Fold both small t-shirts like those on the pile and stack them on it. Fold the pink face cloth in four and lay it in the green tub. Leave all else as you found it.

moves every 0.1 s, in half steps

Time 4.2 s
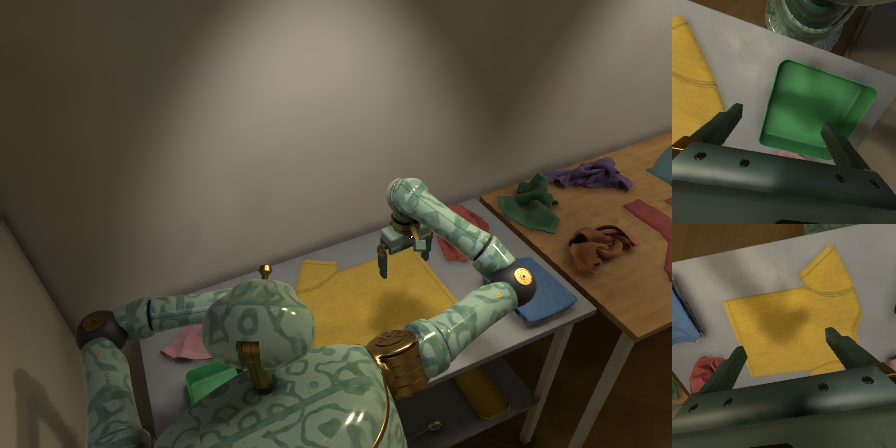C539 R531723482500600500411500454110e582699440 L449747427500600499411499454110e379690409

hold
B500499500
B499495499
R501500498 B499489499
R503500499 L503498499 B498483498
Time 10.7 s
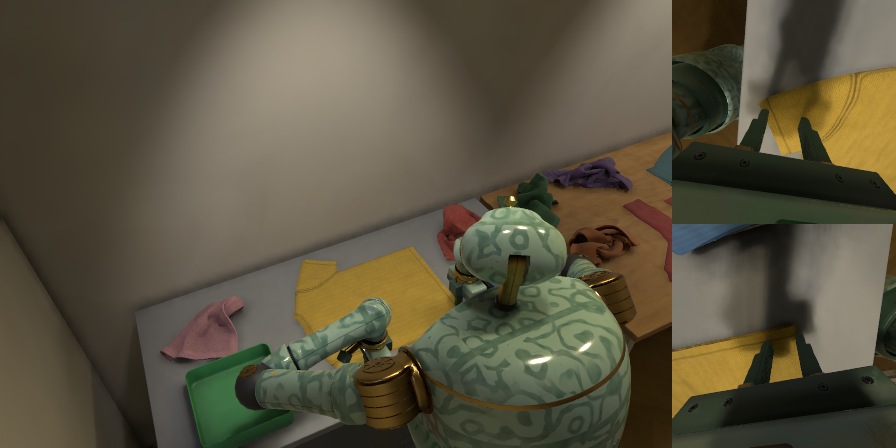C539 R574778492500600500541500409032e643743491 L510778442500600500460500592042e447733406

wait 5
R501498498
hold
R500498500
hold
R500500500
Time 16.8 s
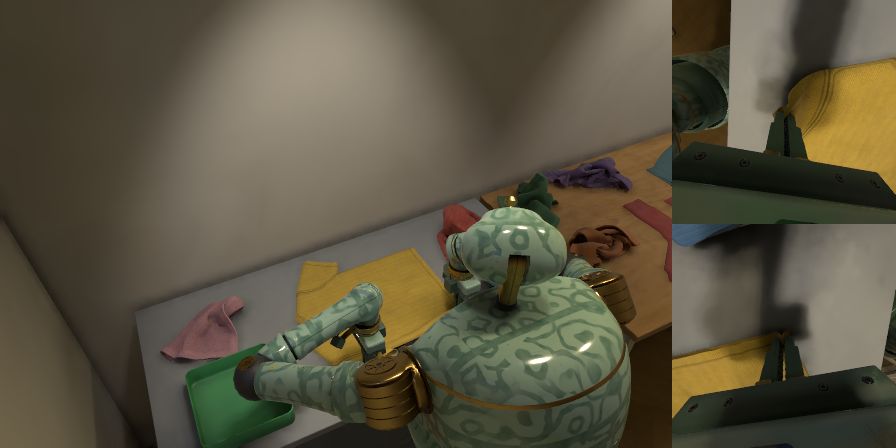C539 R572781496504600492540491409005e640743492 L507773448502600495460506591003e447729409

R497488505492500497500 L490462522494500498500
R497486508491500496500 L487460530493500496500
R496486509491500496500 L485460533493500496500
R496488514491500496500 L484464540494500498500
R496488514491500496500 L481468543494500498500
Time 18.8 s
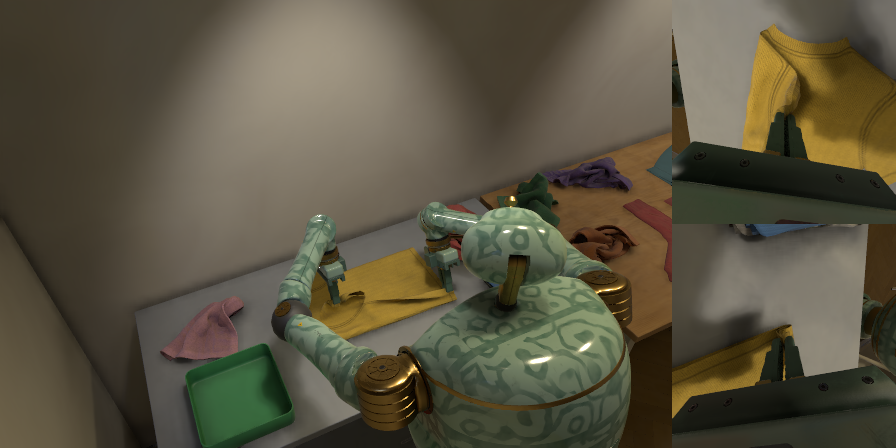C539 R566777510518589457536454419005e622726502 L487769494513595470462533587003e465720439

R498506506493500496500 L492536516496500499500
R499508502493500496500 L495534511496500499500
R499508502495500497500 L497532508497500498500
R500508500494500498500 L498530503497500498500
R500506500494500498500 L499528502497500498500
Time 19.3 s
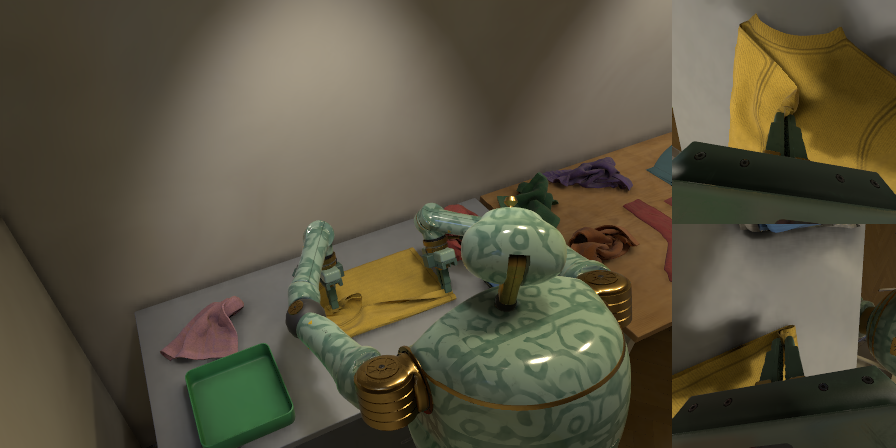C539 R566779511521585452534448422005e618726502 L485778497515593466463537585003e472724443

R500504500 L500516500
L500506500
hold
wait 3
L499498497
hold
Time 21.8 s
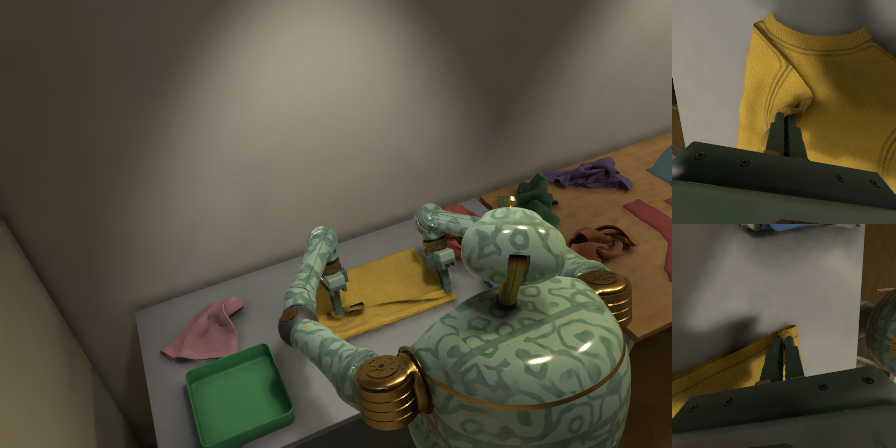C539 R566779511521585452534447422005e617726502 L488778492515593466463537585003e468726439

hold
hold
hold
L496498507502500501500
R500500500503500502500 L491498513503500502500
L490498519503500502500
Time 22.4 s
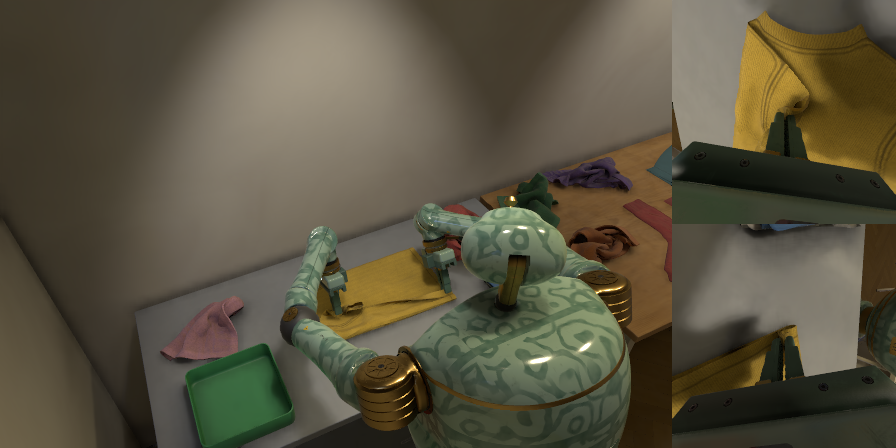C539 R566779511521585452535448422005e618726502 L488779493515593467463536585003e469726440

R500498500506500502504 L491498518505500503510
R499498502514500504500 L491498513508500505506e503510499
R497498505522500510510 L493498510513500506508e493514488
R496498507526500512500 L496500507514500507500
R496496507526500512509 L496498507514500507512
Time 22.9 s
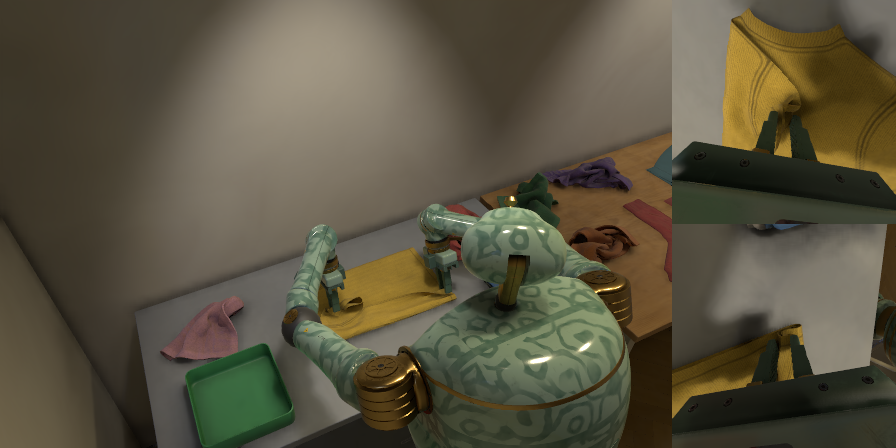C539 R565779512515592465537462416018e623728502 L486779497511596475461527588019e469727439

R497498508526500512500 L496498507514500507500
R496496509526500512500 L496498509516500505500
R495498516522500510500 L496498514516500505500
R490498522517500507503 L491498518513500506503
R488500526513500506500 L489500521511500505500
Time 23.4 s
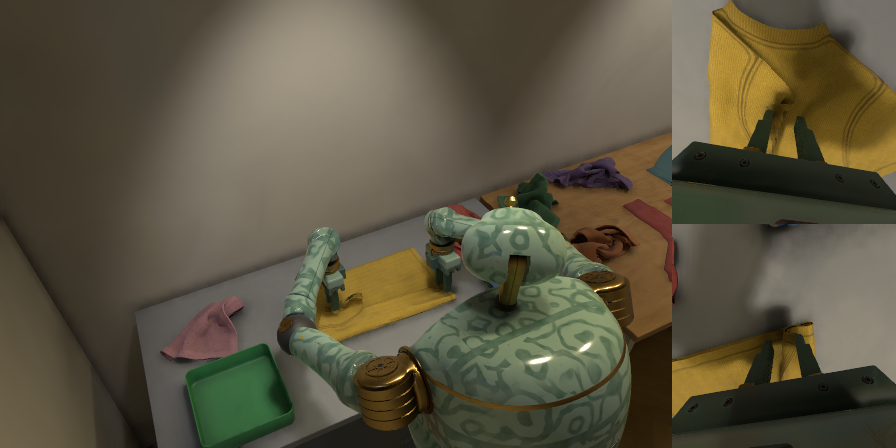C539 R564779516507599485540483410030e628731500 L484778500506599487460514591031e467729436

R488500526513500506500 L489500524511500505500
R488500526513500506500 L489500524511500505500
R488500526513500506503e493516493 L489498524511500505500
R488500526514500507500 L489500524511500505500
R489498524513500506500 L492496523511500505505
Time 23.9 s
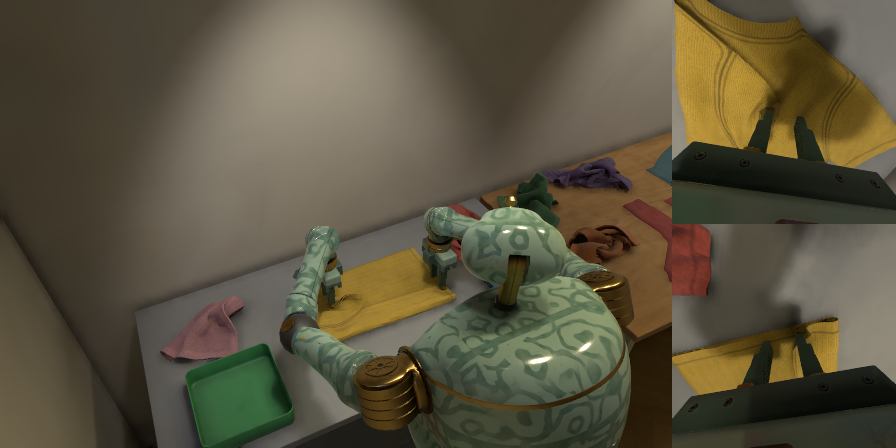C539 R561779523502600496540496409033e626734499 L481779507502600497460503592031e468730437

R490482522509500504500 L493482517511500505500
R491466518 L494468513513500506503
R492458516 L493460510513500506500
R492458516 L496458509513500506503
R492458519 L495458511511500505500
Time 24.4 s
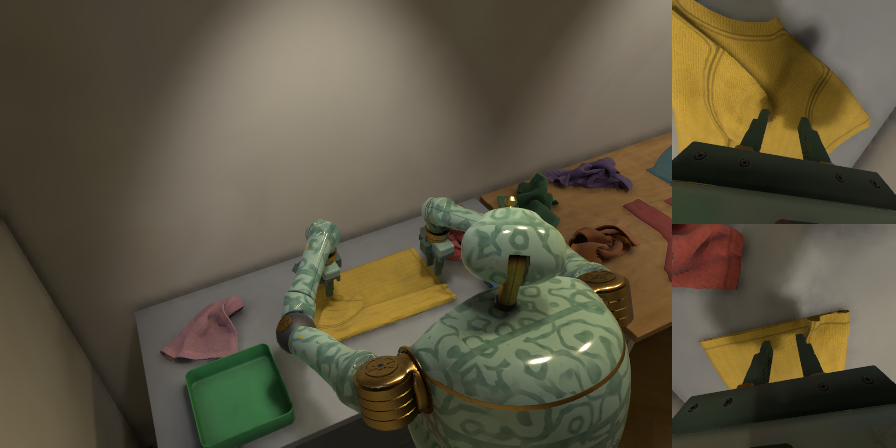C539 R558772528500600500540500409033e624730501 L480771511497600508460492591042e466728436

R493460517 L496460509511500505500
R496474509 L497476505
L500490500
hold
hold
hold
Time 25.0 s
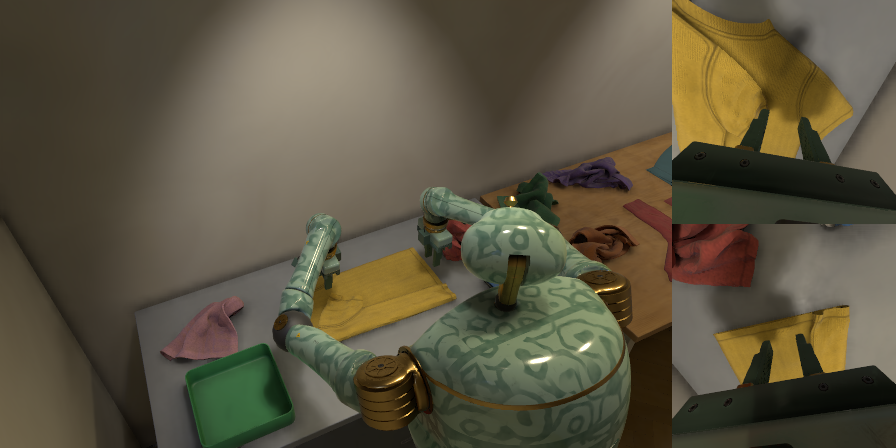C539 R557766530500600500540500409033e622726502 L479766512495599512460486591042e465726436

B502501499
B505503497
B509506494
B512508492
B515509490
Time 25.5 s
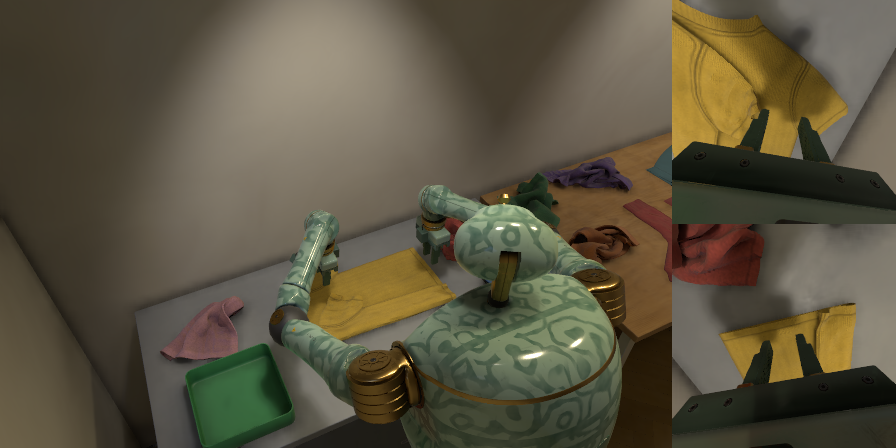C539 R556766533500600500539500408033e621726504 L477766517495599513462486592042e462726440

B517510488
B519512487
B519513487
B520513487
B519512487
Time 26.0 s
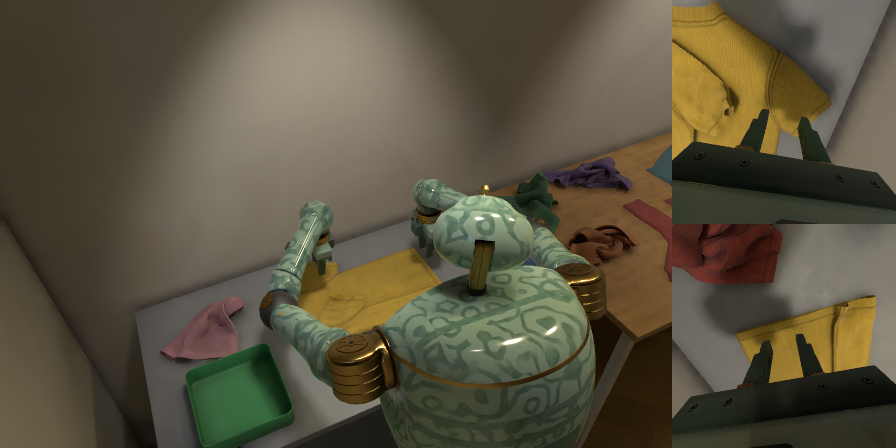C539 R553766541500600500534500406033e617726508 L474766528495599513466486593042e456726452

B519511487
B516510489
B514509491
B511507493
B508505495
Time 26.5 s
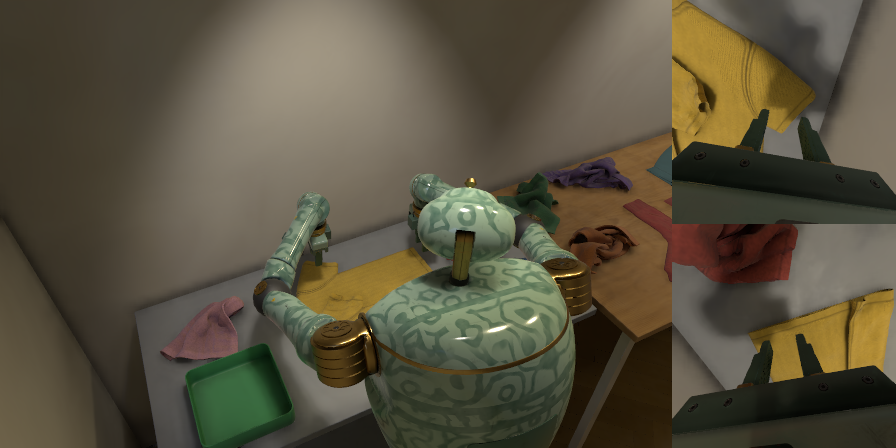C539 R552766547500600500531500405033e614726512 L472766537496599513470487594042e451726462

B504503497
hold
hold
hold
L500500500
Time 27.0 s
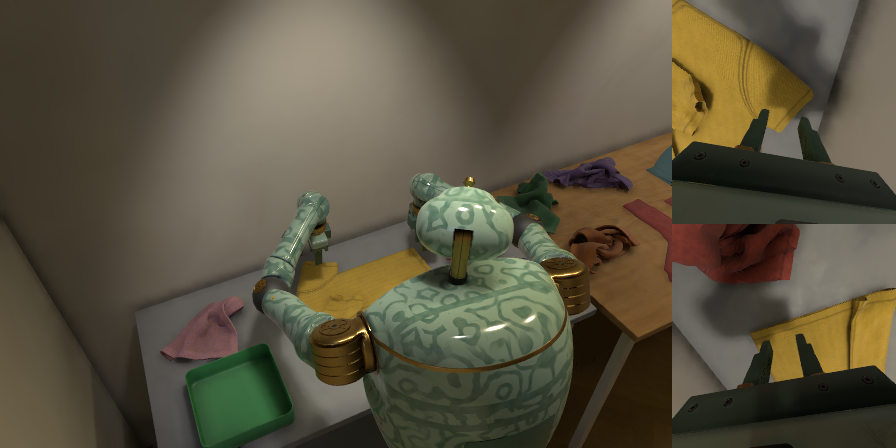C539 R552766547500600500531500405033e614726513 L472766537496599513470486594042e450726463

hold
hold
R500500500 L500500500
R496502507500498500500 L495504504498498499500
R490508515500496500500 L489508510494496498500
R484512521500494500500 L484512513492494497500
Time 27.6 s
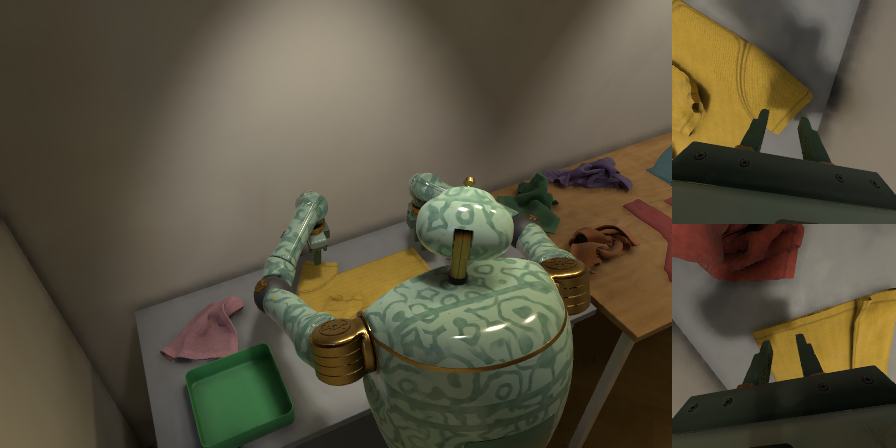C539 R551767549500600500532500405033e612726513 L471767538496599511468489594042e451726464

R483516522500494500500 L483516515492494497500
R483520522500494500500 L483520515494494498500
R485524523502494501500 L483524515494494498500
R487528520502494501500 L487528513495494497500
R490528515502494501500 L490528508495494497500
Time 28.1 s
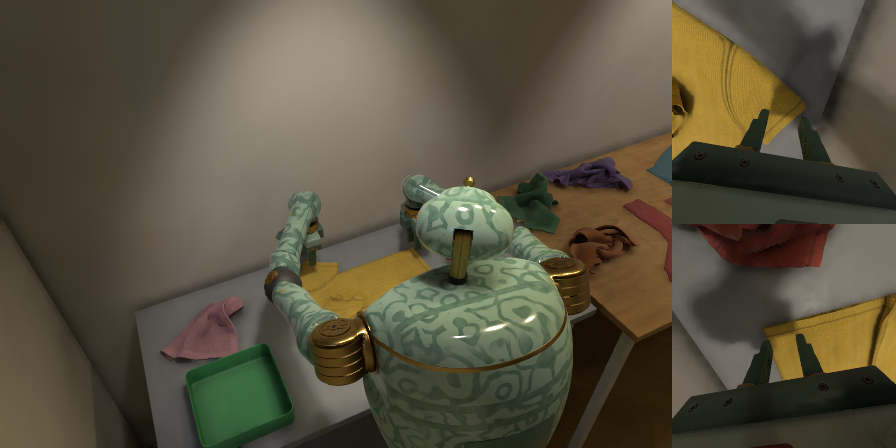C539 R546773555500600500537500407033e604729512 L466773543499600504463496593042e457724468

R495526508500494500500 L495526504494494498500
R497524505500494500500 L497520501494494498500
R499514502 L498512499
hold
R499498497 L501500498500500500500
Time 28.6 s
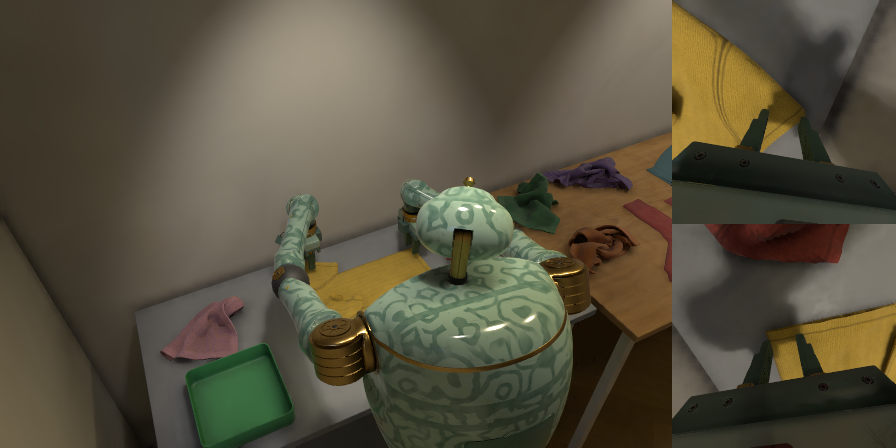C539 R546778556500600499541499409033e601730511 L465778543500600500460500592042e461723470

hold
hold
R500508500 L499508497
R500518500 L498518496
R501522498 L497524498
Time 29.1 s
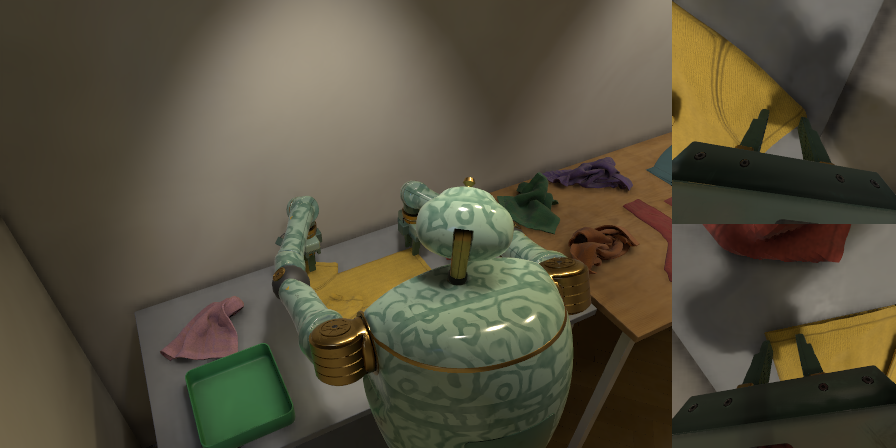C539 R546780556500600499541499409033e601731510 L465780543500600500460500591042e461724470

R503520499 L497522498
R501516498 L498516499
R501510498 L499508497
R501504498500500500497
R502504497500500500494 L502504494500500500495
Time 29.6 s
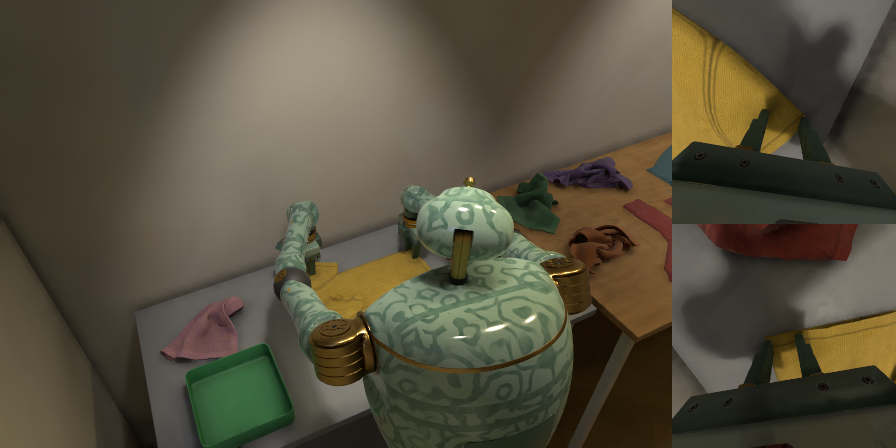C539 R546783556500600500541500409030e601733510 L465783543500600500460500592042e462725470

R502504494 L502502494
R502504494500500500496 L502502494500500500494
R503504495 L504502493
R503504495500500500495 L504502493500500500494
R503504495 L503502492
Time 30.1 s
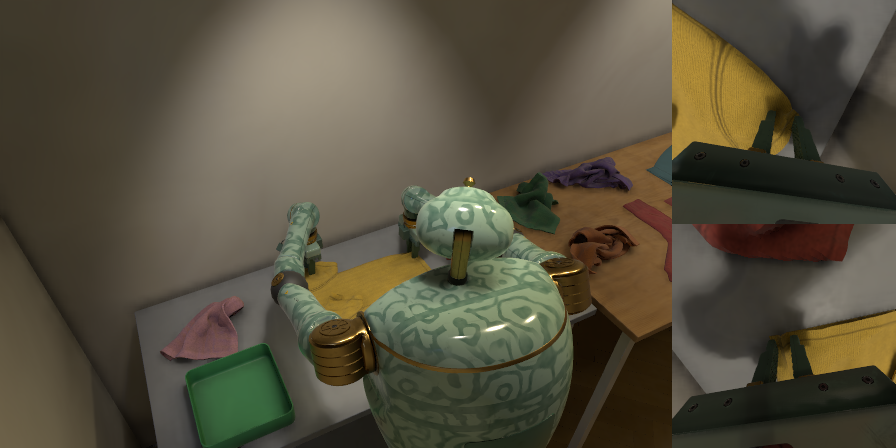C539 R546783555500600500541500409018e602733510 L466783541500600501460500591025e460727469

R503504495500500500496 L502502494500500500494
R504504493 L503502492
R503504495500500500496 L503502492498500499494
R503504495 L503502492
R503504495500502500497 L503502495500500500495
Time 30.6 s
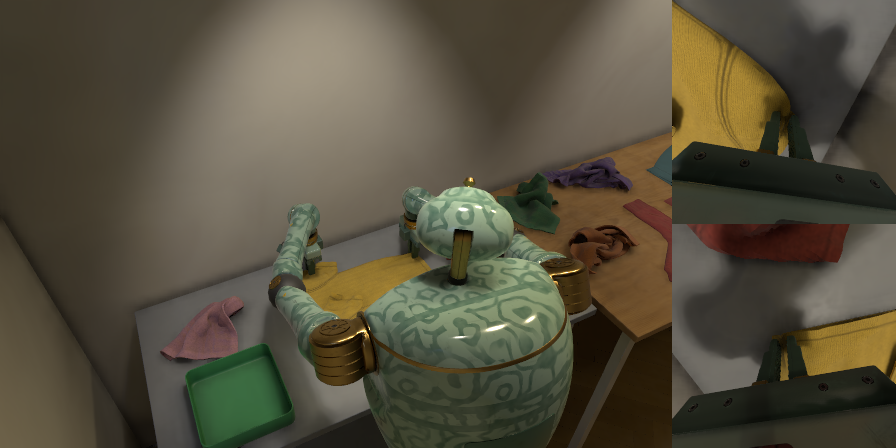C539 R547783554500600500541500409010e603734510 L466783540500600500460500591013e459728467

R504504493 L503502495
L502502494
R503504495 L502502494
R502504497
hold
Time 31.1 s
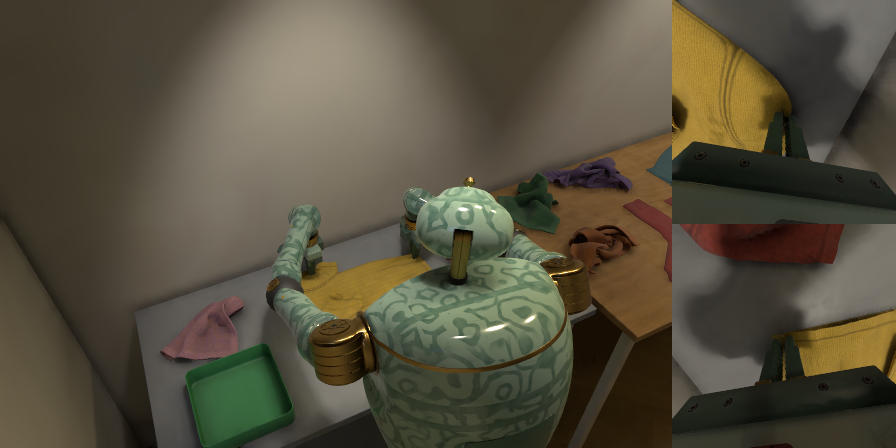C539 R547783554500600500540500408006e604734509 L467783539500600501460499592006e457729466

L501502498497500501495
hold
L500502500500500500500
hold
hold
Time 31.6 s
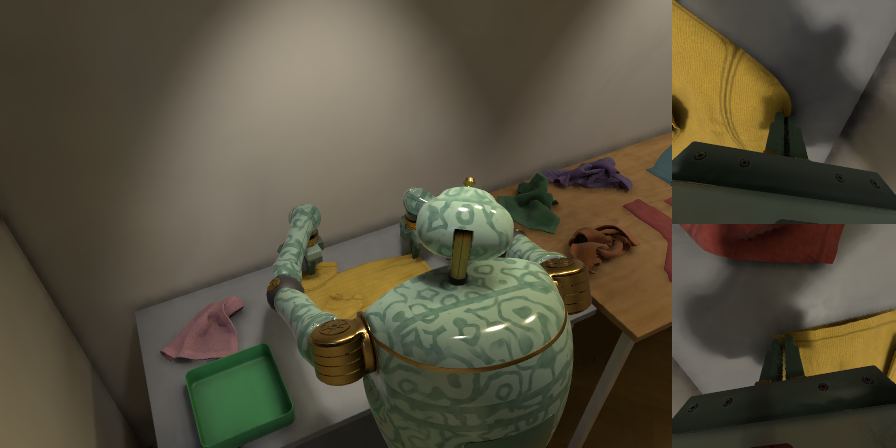C539 R547783554500600500540500408006e604734509 L467783539500600500460500592004e458729467

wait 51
R501500498502500501500 L501492498502500501500
R502496497504500501500 L502482497503500502500
R502494497506500502500 L503474495506500502500
R501490496508500503500 L503470492508500503500
R502488494509500504500 L505468489508500503500
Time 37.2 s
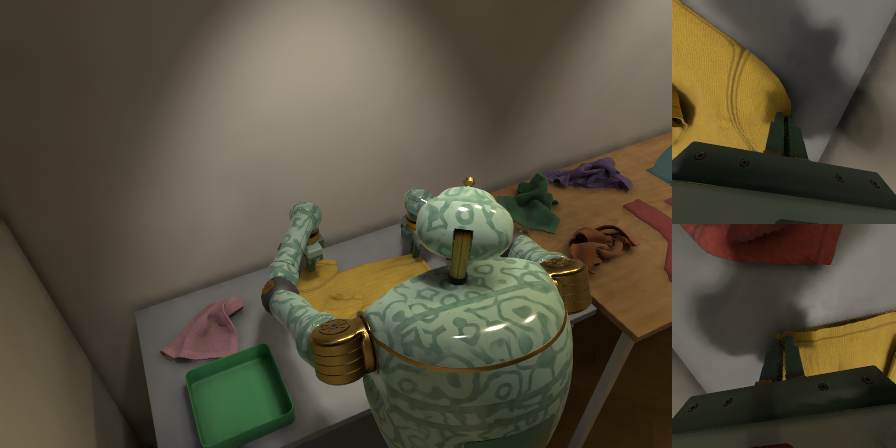C539 R547782553498600504540505409006e607735509 L467779538499600504460496591004e454729464

R503486492509500504495 L505466484507500504500
R505486492507500504500 L509464479507500504500
R504486491508500505500 L512464474508500503500
R505486489509500504500 L515466469508500503500
R506486487509500504500 L516466465508500503500
